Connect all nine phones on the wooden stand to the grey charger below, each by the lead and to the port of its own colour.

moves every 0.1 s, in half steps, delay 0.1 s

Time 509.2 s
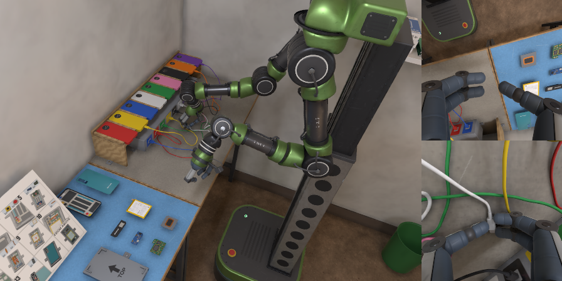C543 R496763558478598496415479451005t500488630i512511632m488511631e576681547 L509723439493600502433497426018t500518629i512483631m488483631e609685436

Rt500505497i500495497m500497498
hold
Rm500497498
Rt500505498
Ri500495498m500496498
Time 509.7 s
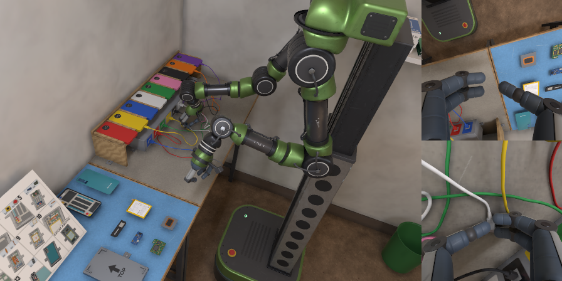C543 R496762558478598496415479451003t500490629i512510631m488510631e576681547 L509723439493600502433497426018t500518629i512483631m488483631e609685436

Rt500506497
hold
Rt500507496i500494496m500495497
hold
hold
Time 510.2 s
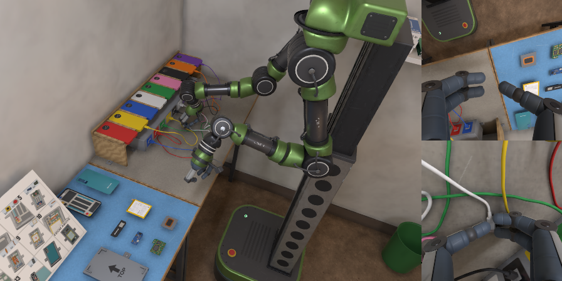C543 R496762558478598496415479451003t500490629i512510631m488510631e576681547 L509723439493600502433497426018t500518629i512483631m488483631e609685436

Rt500508495i500492496m500494496
hold
Rt500509494m500493496
hold
Rt500510494i500491496m500492497
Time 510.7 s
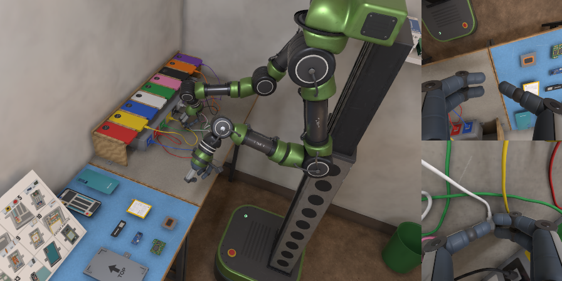C543 R496762558478598496415479451003t500490629i512510631m488510630e576681547 L509723439493600502433497426018t500518629i512483631m488483631e609685436

hold
Rt500511493i500490495m500491496
hold
Rt500512492i500489494m500490494
hold
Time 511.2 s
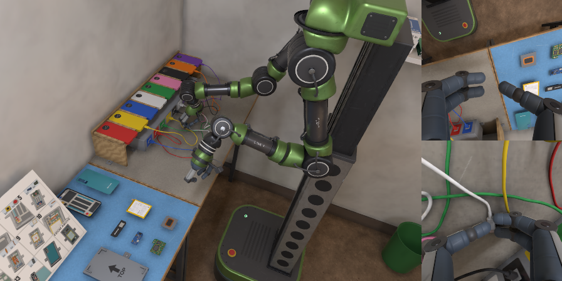C543 R496762558478598496415479451003t500490629i512510631m488510631e576681547 L509723439493600502433497426018t500518629i512483631m488483631e609685436

hold
Rt500513491i500488493m500489493
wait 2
Rt500514490i500487492m500488492
hold
Rt500515489i500486492m500487492
hold
Rt500516488i500485491m500486491
hold
R502500500
R502486500502494496500t500517487i500484490m500485490
R504472498506486490500
R502462498513476484500t500518486i500483490m500484490
R502460498517468479500
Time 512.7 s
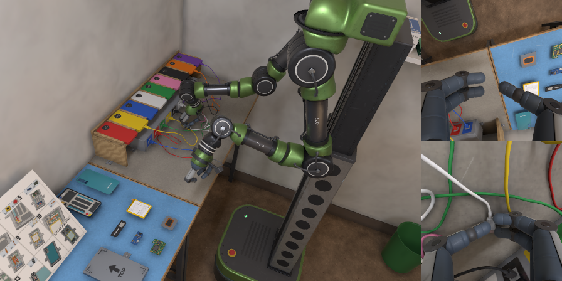C543 R496760558482598497417483447003t500490628i512510631m488510631e575680546 L509723439493600502433497426018t500518629i512483631m488483631e609685436

R502460496517462479500t500519485i500483489m500484489
R502456494517460479500
R498442492515456483500
R494428492510454488500
R490410490506452494500
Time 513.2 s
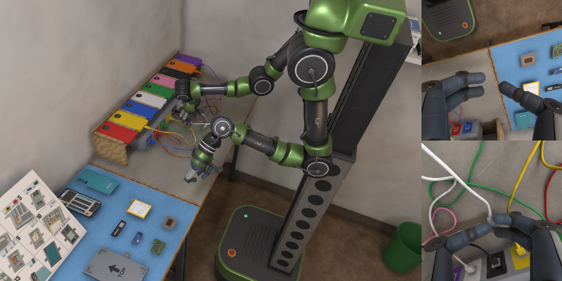C543 R496750557495600505434501425003t500490628i512510631m488510631e572679543 L509724439493600502433497426018t500518629i512483631m488483631e609685436

R486396487504452500500
R479380485504454506500
R473372483504458512500
R465366485505464514500
R458366488505470514500
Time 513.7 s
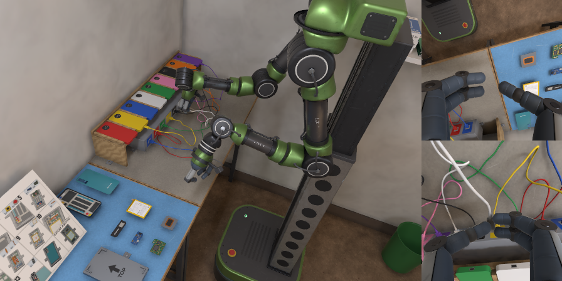C543 R492728554491599506461502408003t500490628i512510631m488510631e576680541 L509723439493600502433497426018t500518629i512483631m488483631e609685436

R446374492506478512500
R438400496504486508500
R446472498500498500500
R460550502496510490500
R472602507495516484500
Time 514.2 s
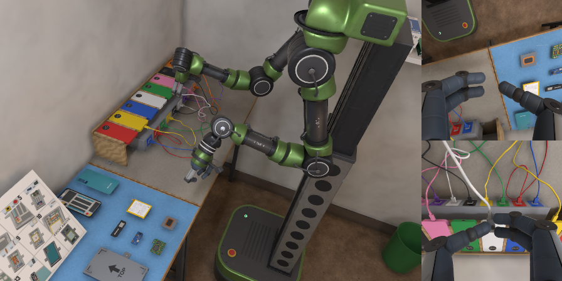C543 R480712553486599507471503404003t500490628i512510631m488510631e567675540 L509724439493600502433497426018t500518629i512483631m488483631e609685436

R474614509495518482500
R474598511
R474572511498508494500
R484544509
hold
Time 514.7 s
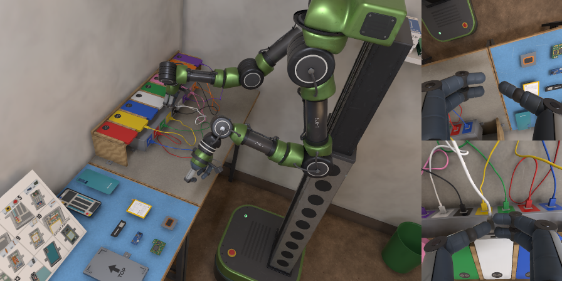C543 R474730554495600506463503407003t500490628i512510631m488510631e556667541 L509724439493600502433497426018t500518629i512483631m488483631e609685436

R500506502500500500500
hold
hold
hold
hold
R492496504502500500500
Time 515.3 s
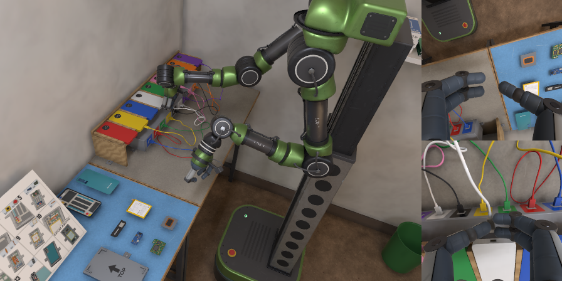C543 R473731555495600506463503407003t500490628i512510631m488510631e556667541 L509724439493600502433497426018t500518629i512483631m488483631e609685436

R484494507
R480492509
R484494509
R488498508
R492498504
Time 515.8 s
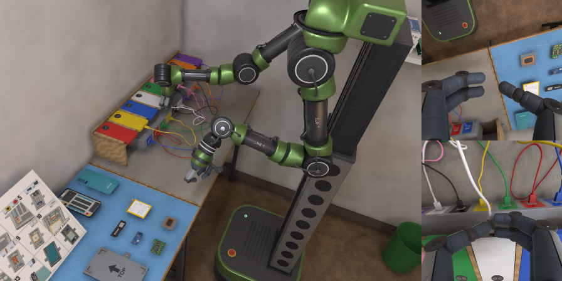C543 R470731556495600506463504407003t500490628i512510631m488510631e552663541 L509724439493600502433497426018t500518629i512483631m488483631e609685436

R496498502
R498496500
R500496502
R500496504500498502500
hold
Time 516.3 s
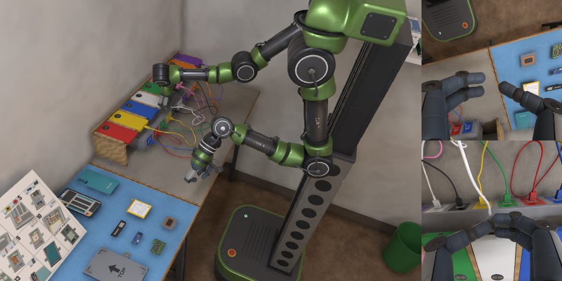C543 R469731556496600506463504407003t500490628i512510631m488510631e551662541 L509723439493600502433497426018t500518629i512483631m488483631e609685436

hold
hold
R500498502502498500500
R498498504502484500500
R496496508500474500500
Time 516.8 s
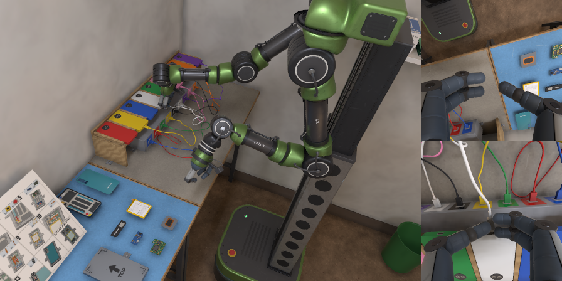C543 R469731557495600507466505406003t500490628i512510631m488510631e551663541 L509723439493600502433497426018t500518629i512483631m488483631e609685436

R494496506500486502500
R494496504500506502500
R494496504500502502500
R494496506500488504500
R496498506503482514500
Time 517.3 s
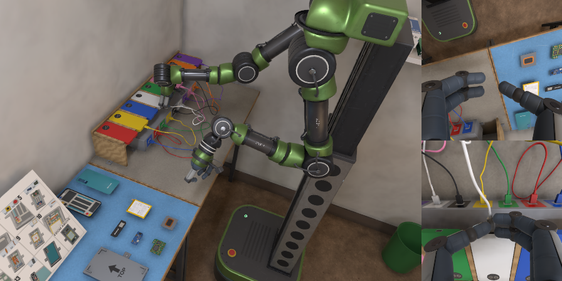C543 R469731557495600506472504404003t500490628i512510631m488510631e552664541 L509723439493600502433497426018t500518629i512483631m488483631e609685436

R498500506507488526500
R498500504507494524500
hold
hold
hold
